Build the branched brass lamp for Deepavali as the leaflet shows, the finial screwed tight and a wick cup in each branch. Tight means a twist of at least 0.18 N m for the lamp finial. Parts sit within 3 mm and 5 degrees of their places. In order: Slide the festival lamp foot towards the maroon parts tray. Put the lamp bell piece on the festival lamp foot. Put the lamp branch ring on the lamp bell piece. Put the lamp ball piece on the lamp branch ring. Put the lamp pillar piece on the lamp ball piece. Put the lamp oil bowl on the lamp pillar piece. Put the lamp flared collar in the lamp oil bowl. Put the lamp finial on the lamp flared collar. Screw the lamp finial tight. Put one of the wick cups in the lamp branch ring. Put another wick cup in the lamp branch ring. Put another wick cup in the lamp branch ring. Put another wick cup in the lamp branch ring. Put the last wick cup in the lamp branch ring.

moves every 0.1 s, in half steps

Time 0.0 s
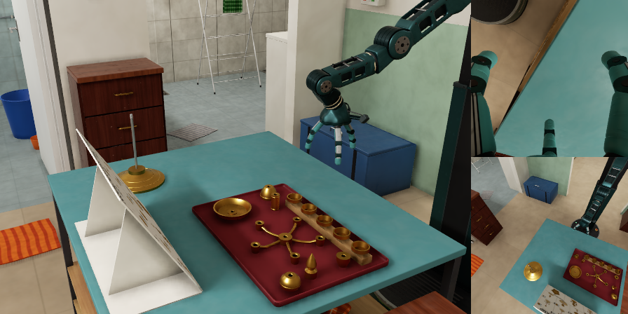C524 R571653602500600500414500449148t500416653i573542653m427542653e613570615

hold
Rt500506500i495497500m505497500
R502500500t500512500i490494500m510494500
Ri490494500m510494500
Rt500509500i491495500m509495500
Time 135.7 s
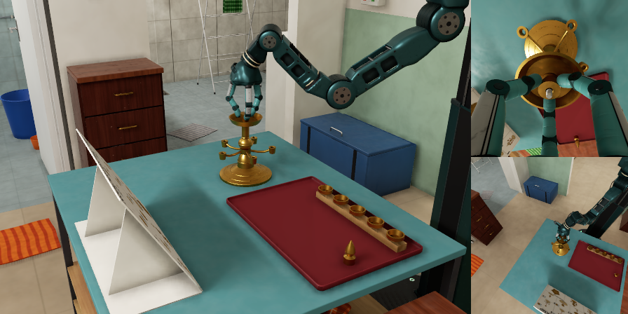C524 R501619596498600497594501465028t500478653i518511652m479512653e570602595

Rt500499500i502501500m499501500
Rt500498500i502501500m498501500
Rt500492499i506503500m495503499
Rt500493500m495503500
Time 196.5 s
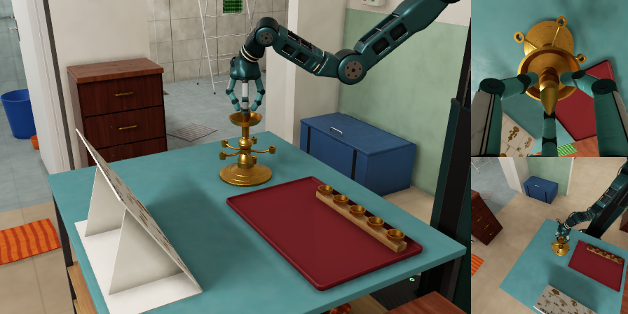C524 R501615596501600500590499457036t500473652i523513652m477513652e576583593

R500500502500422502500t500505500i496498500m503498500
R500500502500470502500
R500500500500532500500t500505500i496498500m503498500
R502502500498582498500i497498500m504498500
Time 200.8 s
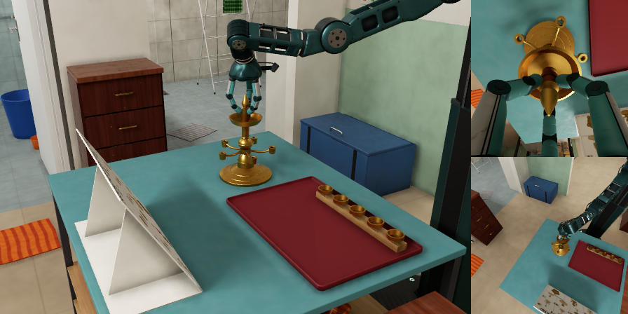C524 R501615596499600500473500404023t500479653i517510653m483510653e562560588

Rt500498499i501501499m499501499
Rt500498499i502501499m499501499
Rt500495499i505503499m495503499
Rt500496500i505503500m495503500
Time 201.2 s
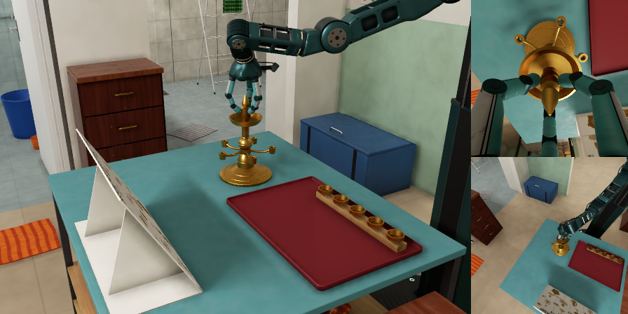C524 R501615596499600500472500404031t500476652i520512652m480512652e562560589

hold
Ri501501501m498501501
hold
hold
R500482500500486500500
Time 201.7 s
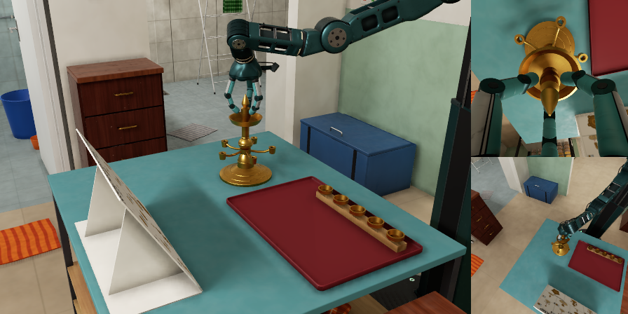C524 R501615596500600500473500404036t500474652i523513653m477513653e562560589

R500462500500472500500
R500442498500456500500
R502436498500450500500t500497501i503502500m498501500
R508448499502456502500t500492501i507504500m493504500
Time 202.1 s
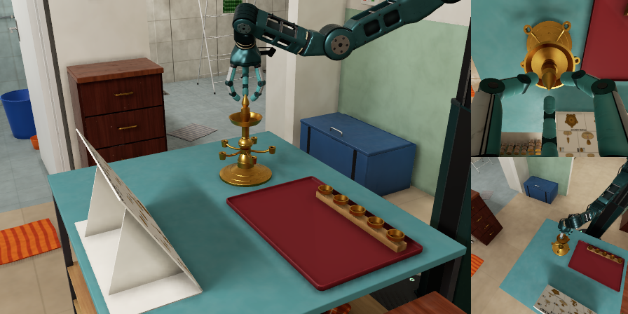C524 R501603596499600500503500400038t500473652i524514653m476514653e564564588

R516474496505466505500t500492500
R533512489507470509500m495503500
R553542478509470509500
R573566463507472509500
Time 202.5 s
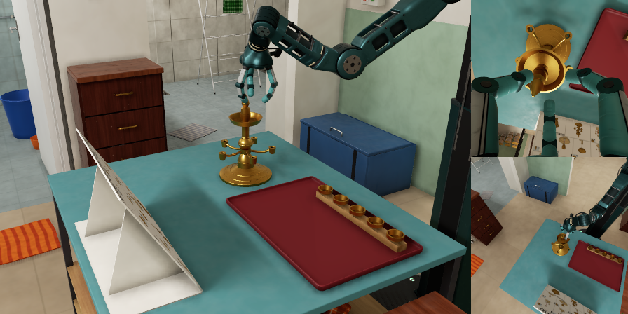C524 R509607593493600505525506403052t500466652i529517653m470517653e573578586

R584576450505476505500
R588578441502480502500
R586578435502484500500
R583578433500486498500
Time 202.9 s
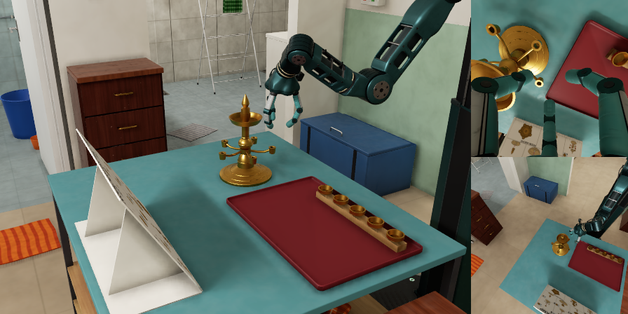C524 R527623580490599505538509408052t500466652i529517653m470517653e592595583

R581578430497488496500
R581574430495488497500
R581574430495490497500
R579574432497490496500
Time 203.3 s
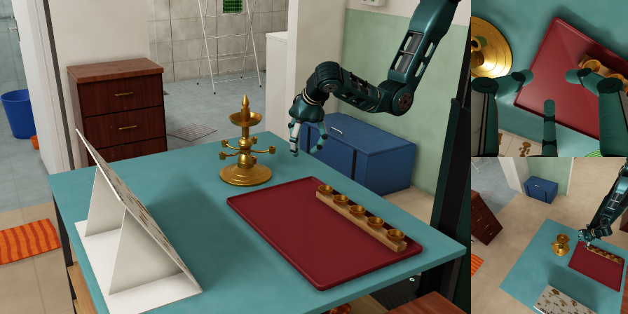C524 R543638566492600502545506411052t500466652i530517653m470517653e608603581

R576572437497492494500
R563564446497492494500
R549554459497494496500
R534546469498496498500
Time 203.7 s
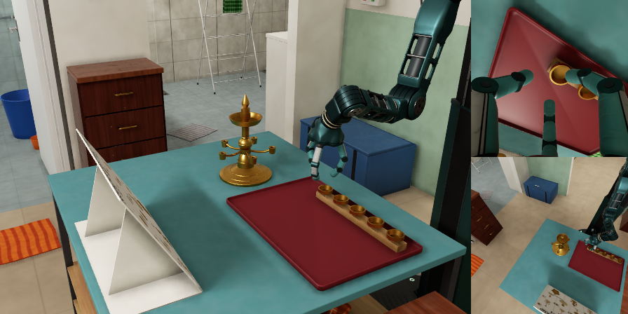C524 R556651555494600501550504414052t500466652i530517653m470517653e617607581

R525538476498498498500
R514524488498498498500
hold
hold
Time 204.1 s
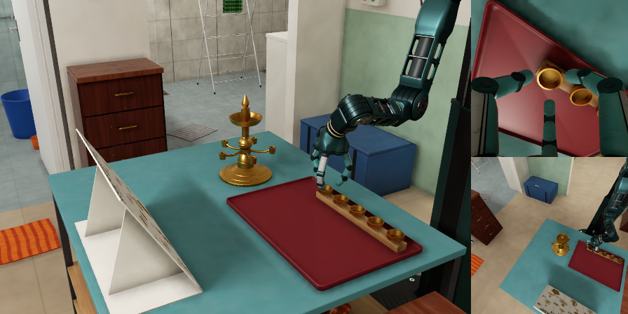C524 R558655553495600500551503414052t500466652i530517653m470517653e619607581

hold
hold
R500512500
R500526500
R500532500
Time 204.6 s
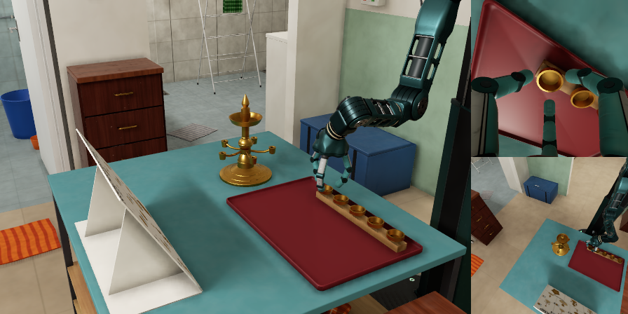C524 R558658553495600500551503414052t500466652i530517653m470517653e619607581

R500528500
R500516500
R500506500
hold
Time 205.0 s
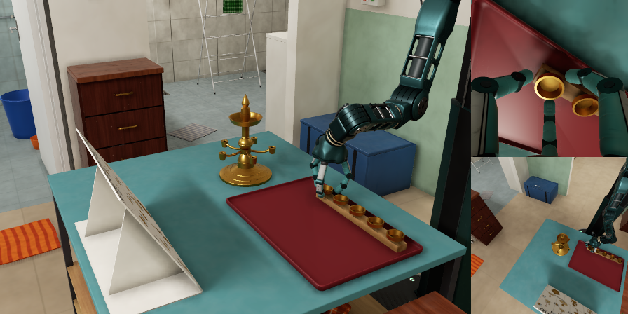C524 R558661553495600500551503414052t500466652i530517653m470517653e619607582

Rt500502501i497498500m503498500
Rt500504501i495497500m505497500
Rt500505500
Rt500506500i495497500m505497500
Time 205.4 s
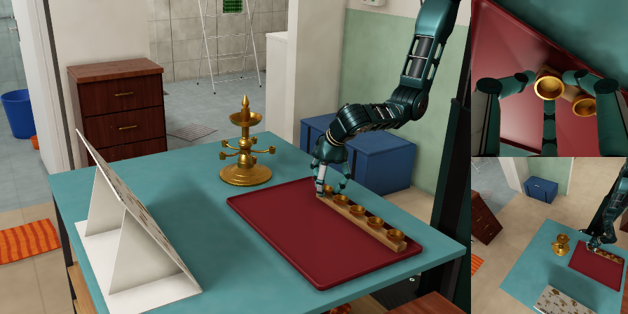C524 R558661553495600500551503414043t500470653i525515653m475515653e619607582

Rt500506500i495497500m505497500
Rt500506500i495497500m505497500
Rt500502499i498499499m501499499
Rt500511495i486492493m513492494
Rt500520490i475485485m525486486
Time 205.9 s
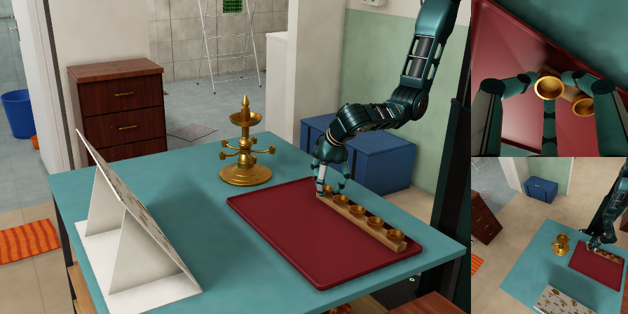C524 R558661553495600500551503414037t500473653i523513653m477513653e619607582

Rt500527487i468481479m532482480
Rt500526487
Rm530483481
hold
hold
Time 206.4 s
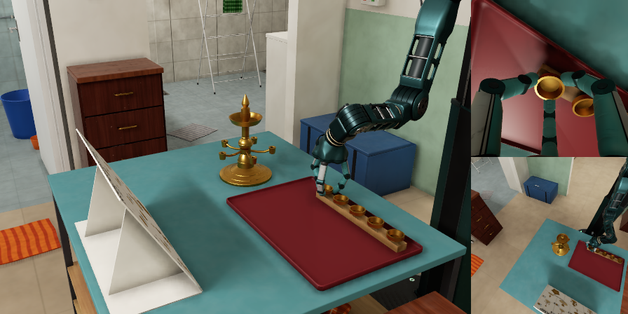C524 R558662553495600500551503414034t500474652i522513652m479512652e619607582

R500476500
R497454505
R486446516
R474450530
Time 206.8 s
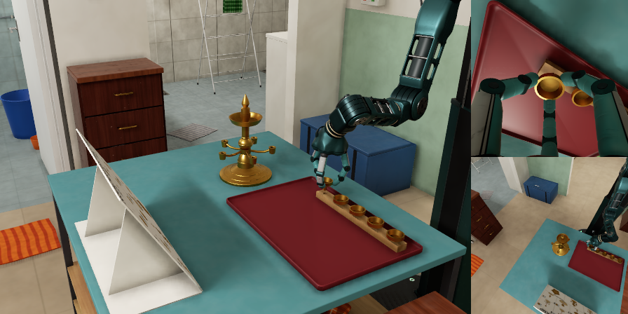C524 R557654554495600500551503414034t500474652i522513652m479512652e619607582

R455452551500502500500
R439450569
R425452586500504500500
R420454592
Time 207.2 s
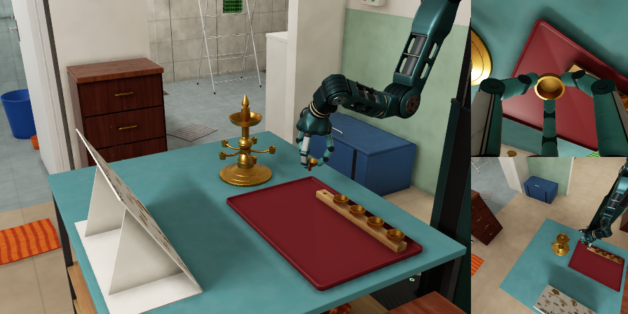C524 R546644567495600500550502413034t500474652i522513652m479512652e612606584

R419460595500504500500
R420464592
R431472581
R441482567502502502500
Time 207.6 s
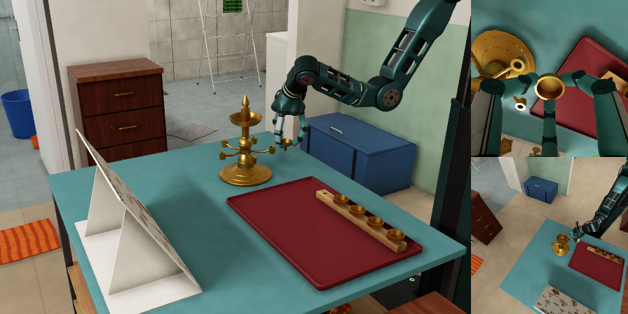C524 R530637586496600499548501412034t500474652i522513652m479512652e600601588

R453494551
R463502540500502502500
R481504523
hold
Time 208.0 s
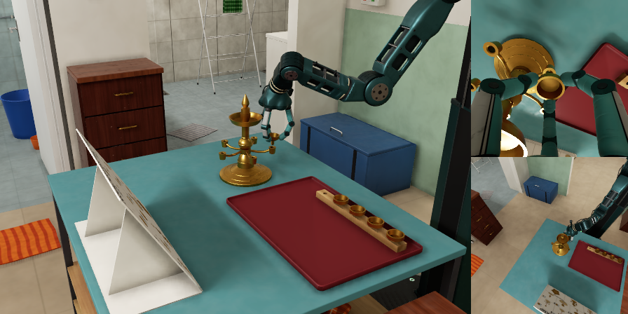C524 R522637595495600500547502412034t500474652i522513652m479512652e595599591

hold
hold
hold
R500508500502502500500
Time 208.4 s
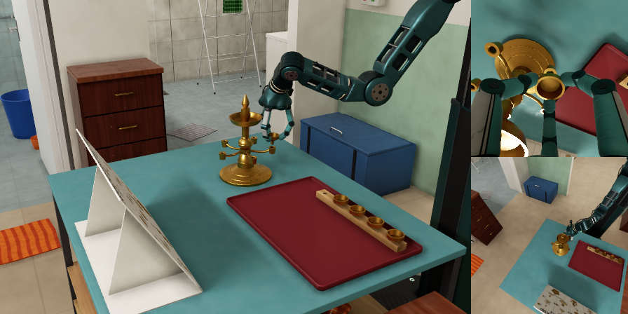C524 R522637595495600500547502412034t500474652i522513652m479512652e595599591

R500516502502502498500
R500520502
R500518500
R500520500
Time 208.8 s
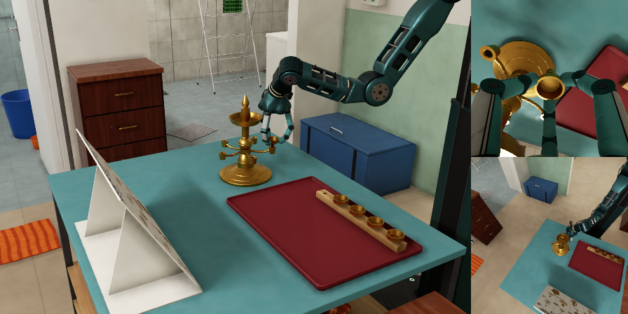C524 R522640595496600501546502411034t500474652i522513652m479512652e596599591

R500518500
R500512500
hold
hold
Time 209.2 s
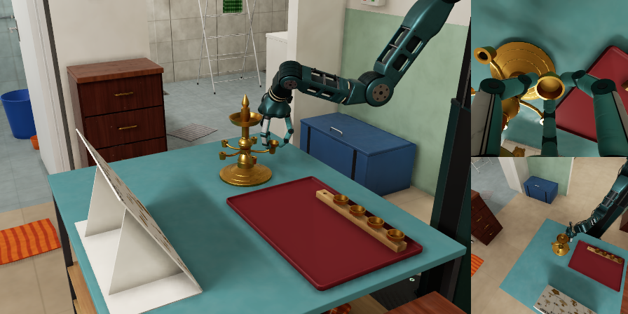C524 R522643595496600501546503411036t500473652i523513652m478513652e596599591

hold
Rt500513495i483489492m516491492
Rt500501500i499500500m501500500
Rt500499500i501500500m499500500
Rt500499500i501501500m499501500
Rt500499500i501501500m499501500
Rt500498500i502501500m498501500
Rt500493500i506503500m494504500
hold
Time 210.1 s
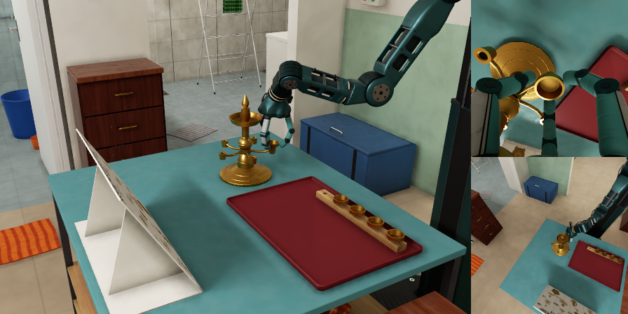C524 R522643595496600501546502411047t500468653i527516653m473515652e596599591

Rt500496500i504502500
hold
hold
hold
R500474500
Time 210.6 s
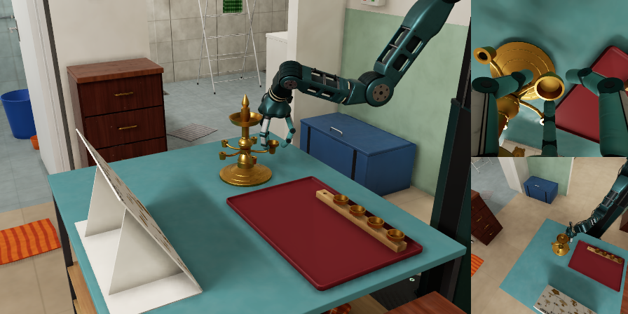C524 R522643595496600501546502411053t500465653i530517653m470517652e596599591

R504450497
R516450484498494500500
R533470465498486498500
R556494437500476498500
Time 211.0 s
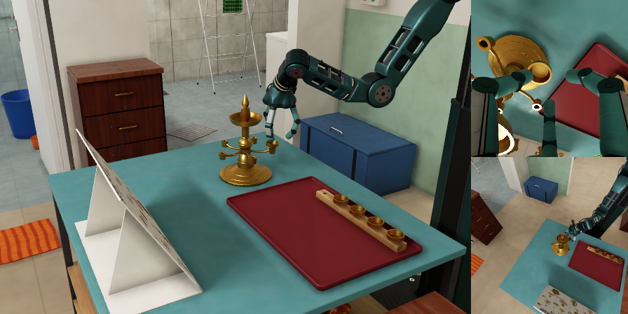C524 R527634590496600499552502414053t500465653i530517653m470517652e597600590

R571510415500470498500
R579524402497466496500
R580530395497464496500
R582536395497464496500
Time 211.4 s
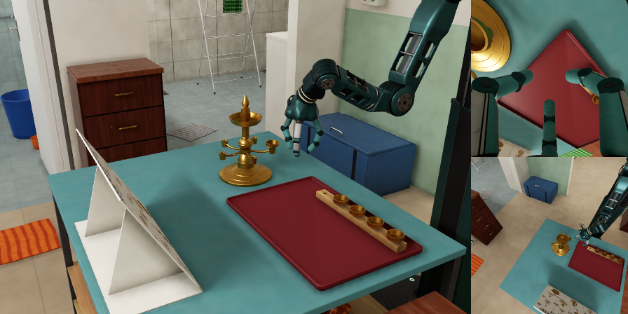C524 R543639570498600498571500430053t500465653i530517653m470517652e610605586

R580538395497464496500
R580538395496464499500
R576540398496464499500
R566540414496470499500
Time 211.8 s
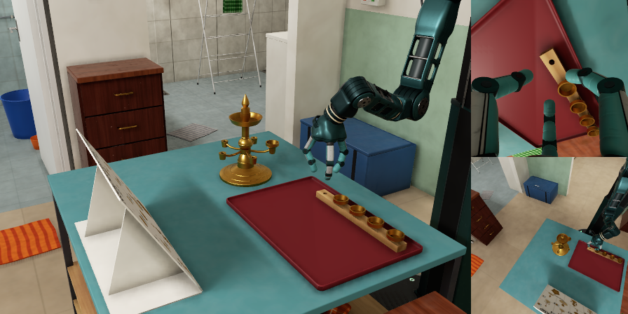C524 R559647548499600496587499450053t500465653i530517653m470517652e621608584

R552538430496476499500
R539538450498482498500
R527534464498486498500
R513522480
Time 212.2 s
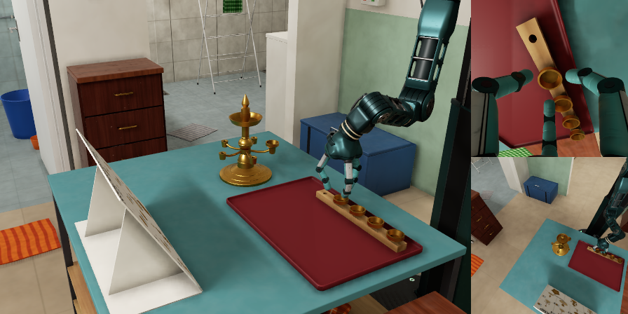C524 R566655538501600495592498461053t500465653i530517653m470517652e625609583

hold
hold
hold
hold
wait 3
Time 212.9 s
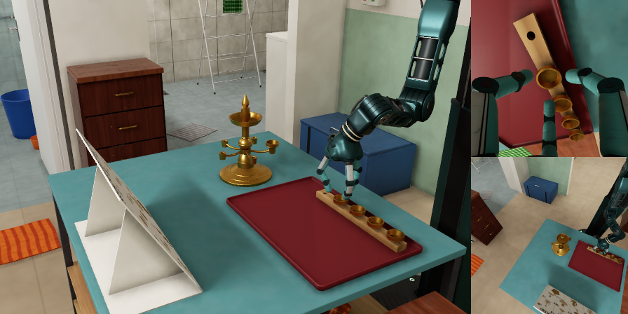C524 R566655538501600495592497461053t500465653i530517653m470517652e625609583

R498514500
R498526500
R500532500
R500528500
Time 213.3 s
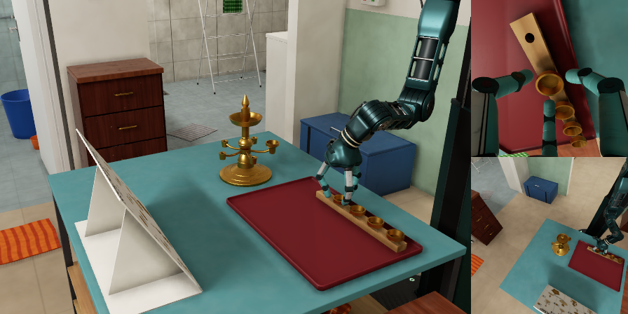C524 R566660538501600495592497461053t500465653i530517653m470517652e625609583

R500518500
hold
hold
Rt500503500i497498500m502499500
Rt500506500i495497500m504497500
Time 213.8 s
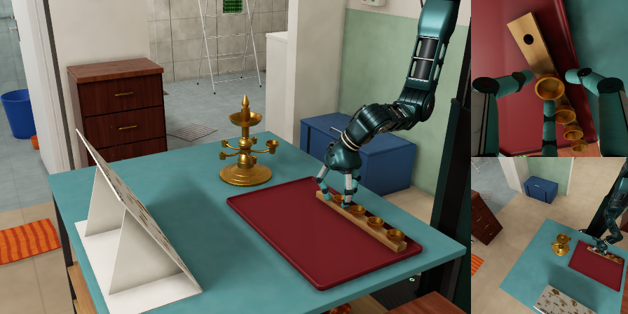C524 R566661538501600495592497461050t500467653i529517653m471517652e625609583

hold
Rt500506500i495497500m504498500
Rt500505500i495497500m504497500
Rt500505500i495497500m504498500
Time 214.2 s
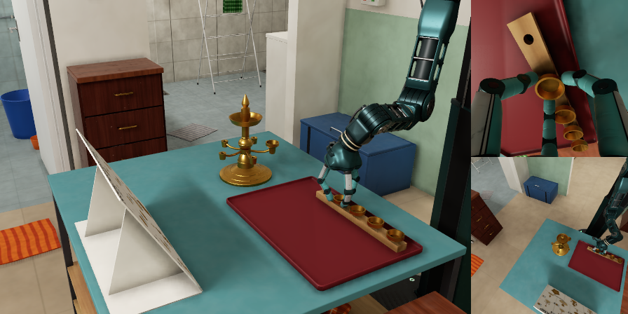C524 R566661538501600495592497461039t500473653i524514653m476514653e625609583

Rt500501500i499499500m504497500
Rt500510496i488493494m511493495
Rt500520491i476486487m523487488
Rt500524488i471483482m527484483
Rt500519491i477487487m522487488
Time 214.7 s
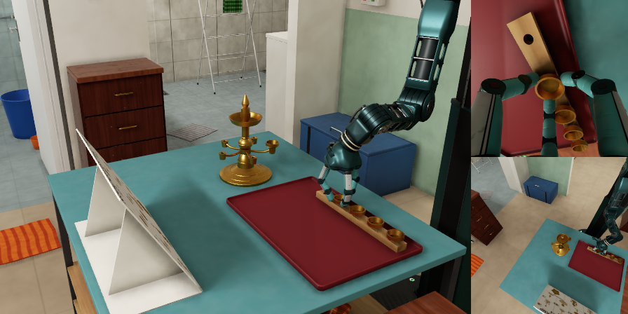C524 R566662538501600495592497461035t500475652i522513652m478513652e625609583

Rm521488489
hold
hold
R500476500
R496454503
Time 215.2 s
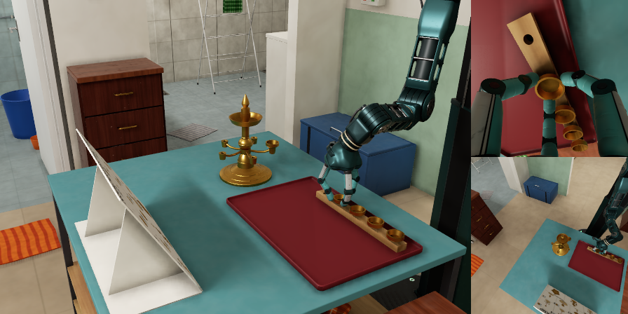C524 R566660538501600495592497461035t500475652i522513652m478513652e625609583

R483444509
R466448517500502500500t500520491i476485486m522487488
R441446527500504498500t500522490i473484484m525485486
R419444538502504498500t500525488i470482481m528484483
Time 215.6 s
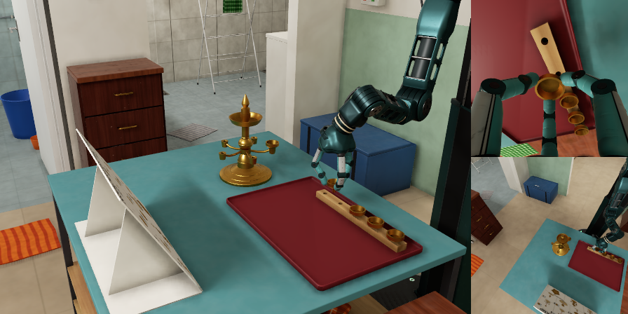C524 R560649541501600494591497460035t500475652i522513652m478513652e621608582

R404442546502506498500t500526487i469481480m529483482
R396444549
R392444552500506500500
R393446554502506500500
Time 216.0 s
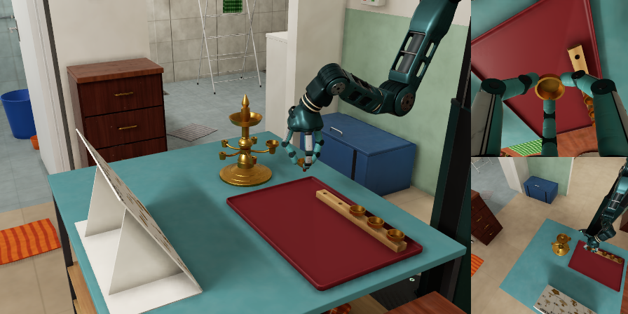C524 R539637551502600495590496456035t500475652i522513652m478513652e606602579

R391446554502506500500
R391446554502506500500
R391448554502506500500
R393448556500506500500
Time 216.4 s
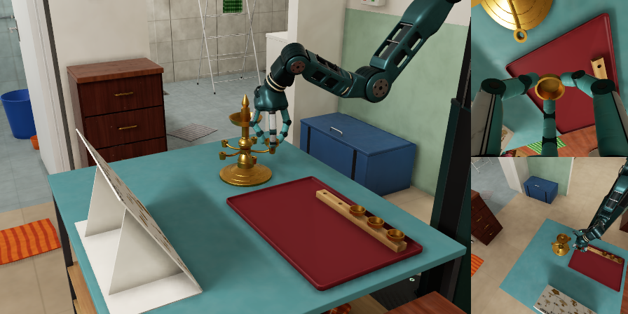C524 R516627563503600496588495452035t500475652i522513652m478513652e587591579

R393450558500506500500
R394450562500508500500
R397454569502506502500
R404460575500506502500
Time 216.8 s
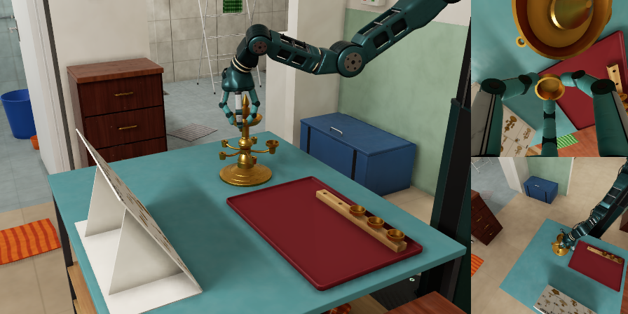C524 R494617576504600496585494448035t500475652i522513652m478513652e570573584

R426472575500506502500
R448482574501506504500
R470496573499504504500i469481480
R486506573499504504500i469481480
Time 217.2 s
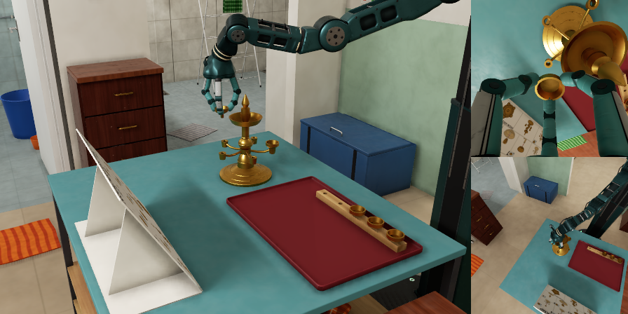C524 R482613591503600496583495445035t500475652i522513652m478513652e561559591

R498516573499504504500i470481480
R506522570499504506500i470481480
R511528561i470481480
R511526547500502502500i470481480
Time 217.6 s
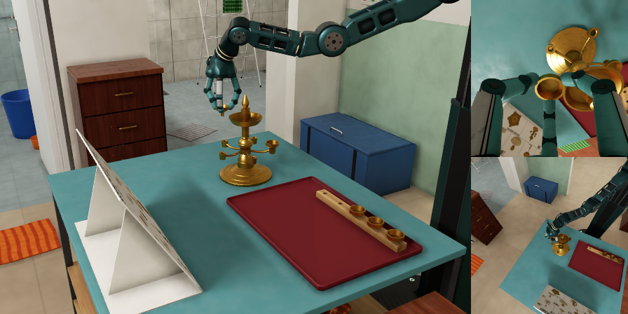C524 R483617606500600495582497443035t500475652i522513652m478513652e563565599

R506516525i470481480
Ri470481480
Ri470481480
Ri470480480
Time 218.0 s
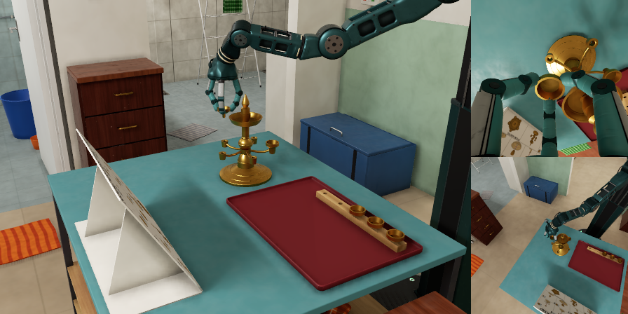C524 R484619609500600495582497443034t500475652i522513652m478513652e564566601

Ri470480480
Ri470480480
R500504500i470480480
R500518500i470480480e500518502
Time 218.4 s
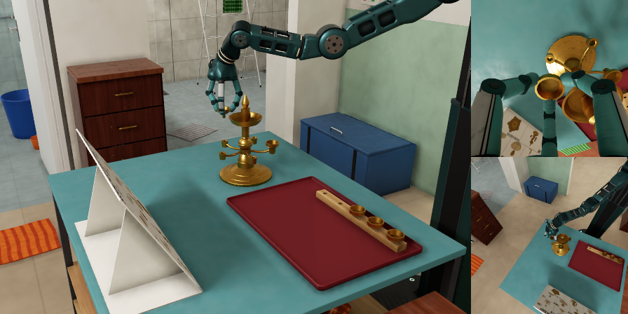C524 R484620609500600495582497443034t500475652i522513652m478513652e564566601

R500534500i470480480e500538502
R500548500i470480480e502552502
R500554500i470480480e502550502
R500556500i470480480e502548502
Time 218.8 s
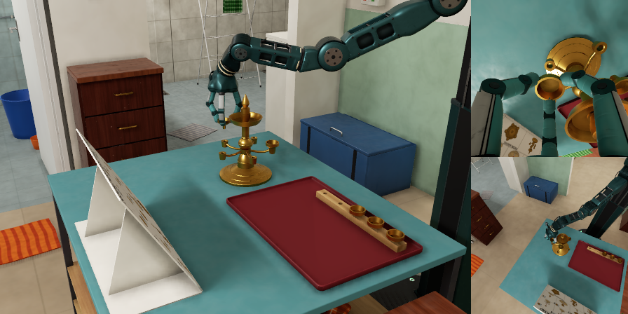C524 R484630609500600495582497443034t500475652i522513652m478513652e564575601

R500550500i470480480e500546500
R500536500i470480480e500546500
R500518500i470480480e500532500
Ri470480480
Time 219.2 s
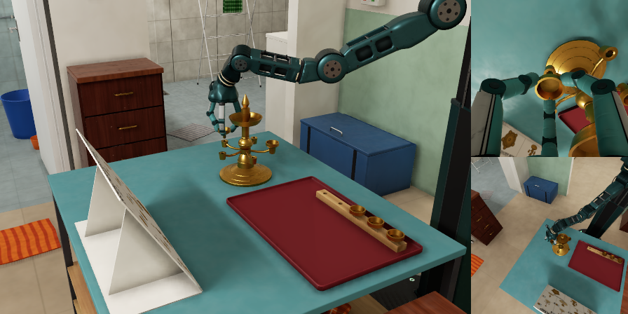C524 R484637609500600495582497443034t500475652i522513652m478513652e564584601

Ri470480480
Ri470480480
Ri470480480
Ri470480480
R502508500i470480480
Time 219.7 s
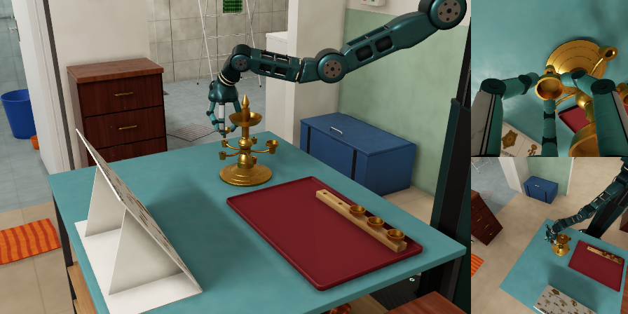C524 R484637609500600495582497443034t500475652i522513652m478513652e564584601

R502516500i470480480
R502520500502500500500i470480480
R500520500i470480480
R500522500i470480480
